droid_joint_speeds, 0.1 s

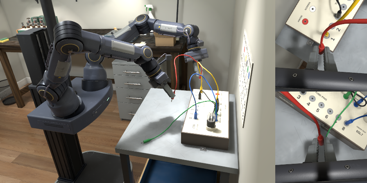R joints 2 39 33 99 109 -43 28, 567 -55 979, 51 11 -85, 58 -78 25, 11. L joints 24 56 52 61 135 -65 -47, 667 180 982, 27 -36 -89, -89 -44 -9, 10. Torso joints 505. Base. Camera 763 -962 1492, -32 82 -47, 94 32 -9

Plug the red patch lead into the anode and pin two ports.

[-0.48, 0.31, -0.29, -0.20, -0.69, 0.33, 1.31, 1.00, -0.10, 0.41, 0.19, -0.60, 0.15, 0.12, -0.17, 1.00, 0.000, 0.000, 0.000, 0.00]
